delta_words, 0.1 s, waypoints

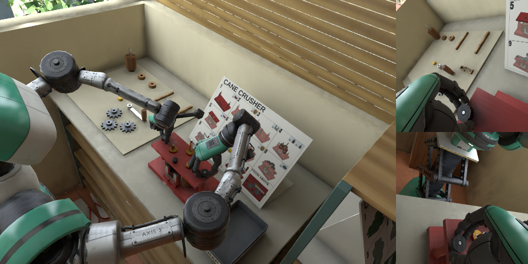R 87 711 571, 0 100 -1, -99 0 -16, 27, tips 17 25 125, 24 67 126, 6 67 126, -10 43 56, -22 42 51. L -52 710 723, -1 100 0, 24 1 -97, 27, tips 15 -24 124, 23 -68 126, 5 -66 125, -10 -43 56, -22 -42 51. Base. Camera 846, 6 68 73, 100 -9 0

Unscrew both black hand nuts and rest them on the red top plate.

R cw 29 open 15t499492500i499510499m500509500r500498504l501499501 L left 2 tipnear 1 cw 29 open 15t500509499i500492499m500491500r500501504l500501503 B500500500
